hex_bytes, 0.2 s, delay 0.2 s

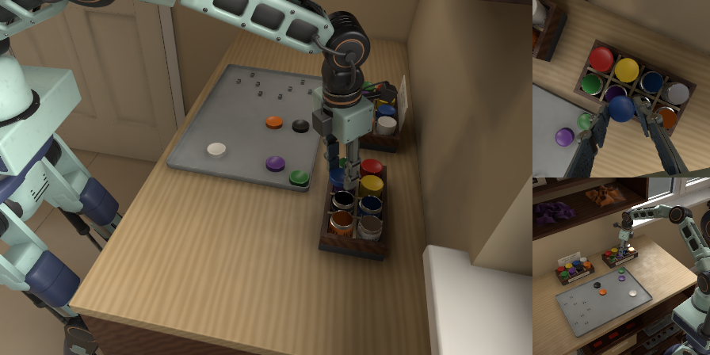R 163 529 583, 16 98 8, 47 0 -88, 45. Base. Camera 637, 2 69 73, 100 -3 0

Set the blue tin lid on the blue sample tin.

87391F8438137FC7A1BE8800800800
